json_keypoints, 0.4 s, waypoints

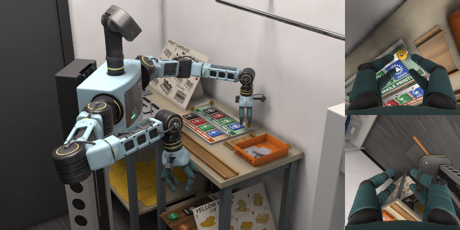R 364 -298 191, 17 0 -98, -98 0 -17, 30, tips 19 -23 131, 19 23 131, -19 23 131, -19 -23 131. L 494 484 47, 1 0 -100, 14 -99 0, 33, tips 19 25 131, 19 -25 131, -19 -22 131, -19 22 131. Base. Camera 636 -1456 1018, -22 87 -44, 97 24 -2
{"right": {"points": [343.6, -298.0, 309.3, 389.1, -298.0, 195.4, 339.7, -298.2, 186.7], "thumb": [18.7, -23.1, 131.2], "index": [18.6, 23.2, 130.9], "middle": [-18.6, 22.9, 131.3], "ring": [-18.6, -22.9, 131.3]}, "left": {"points": [492.7, 483.4, 167.1, 497.4, 457.5, 47.0, 490.2, 510.3, 47.2], "thumb": [18.9, 24.6, 130.9], "index": [18.6, -24.9, 131.5], "middle": [-18.6, -21.6, 130.8], "ring": [-18.6, 21.9, 131.0]}, "base": [0.0, 0.0, 0.000]}

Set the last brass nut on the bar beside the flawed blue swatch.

{"right": {"points": [343.5, -298.6, 309.2, 389.5, -298.4, 195.5, 339.2, -298.6, 186.6], "thumb": [18.7, -23.0, 131.1], "index": [18.6, 23.9, 131.5], "middle": [-18.6, 22.9, 131.2], "ring": [-18.6, -23.5, 130.6]}, "left": {"points": [545.2, 418.0, 191.4, 589.3, 408.7, 77.2, 567.7, 456.8, 77.1], "thumb": [18.8, 24.4, 130.9], "index": [18.6, -24.6, 131.4], "middle": [-18.6, -23.1, 131.1], "ring": [-18.6, 23.5, 131.3]}, "base": [0.4, -0.3, -0.001]}
